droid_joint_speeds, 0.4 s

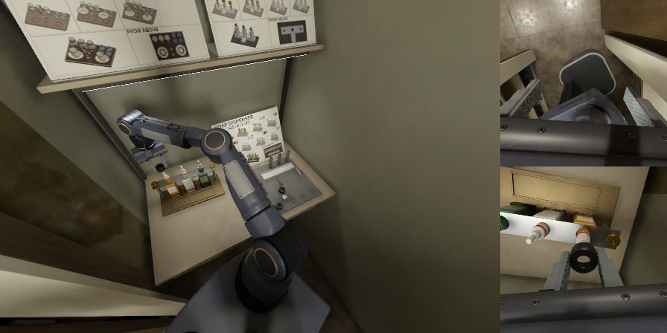R joints 4 68 53 41 -65 95 -145, 649 -123 231, 0 0 -100, 13 99 0, 34. L joints 6 -33 -12 112 -26 94 35, 169 386 390, 0 0 -100, 82 -57 0, 110. Torso joints 587. Base. Head -45 48. Camera 27 -55 779, 47 -47 -75, -71 -70 0

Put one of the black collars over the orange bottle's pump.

[0.10, 0.12, 0.00, 0.13, -0.08, -0.17, 0.07, 0.78, 0.00, 0.00, 0.00, 0.00, 0.00, 0.00, 0.00, 0.00, 0.000, 0.000, 0.000, 0.000, 0.00, 0.00]
